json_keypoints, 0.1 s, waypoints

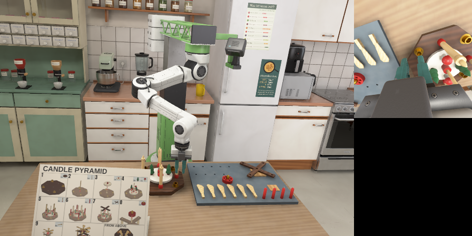R 752 -208 133, -1 0 -100, -30 -95 0, 22. Base. Camera 1811 -602 834, -88 30 -36, 30 95 6
{"arm": {"points": [752.9, -208.1, 252.5, 758.5, -187.7, 132.6, 746.0, -227.4, 132.5]}, "base": [0.0, 0.0, 0.000]}

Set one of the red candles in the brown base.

{"arm": {"points": [761.1, -192.8, 279.6, 766.9, -171.1, 159.6, 753.2, -214.8, 159.7]}, "base": [0.6, -0.2, 0.000]}
